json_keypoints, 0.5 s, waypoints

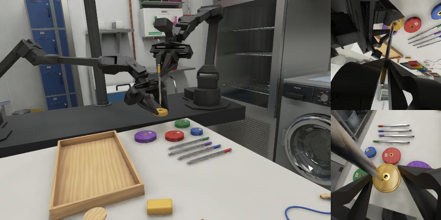R 314 144 72, 63 31 -72, 47 -88 3, 47. L 305 153 194, 41 -60 -69, 82 58 -2, 7. Camera 1004 -85 294, -90 32 -29, 35 94 -5
{"right": {"points": [238.7, 107.6, 157.9, 298.3, 173.7, 70.7, 329.5, 114.9, 72.9]}, "left": {"points": [255.8, 225.7, 275.9, 315.6, 160.9, 193.4, 293.9, 145.6, 193.9]}}

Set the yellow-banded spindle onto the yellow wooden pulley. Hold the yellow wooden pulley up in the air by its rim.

{"right": {"points": [238.6, 107.6, 158.0, 299.5, 171.6, 71.0, 328.3, 117.1, 73.0]}, "left": {"points": [258.8, 225.1, 268.2, 317.2, 158.6, 186.4, 299.4, 146.2, 186.7]}}
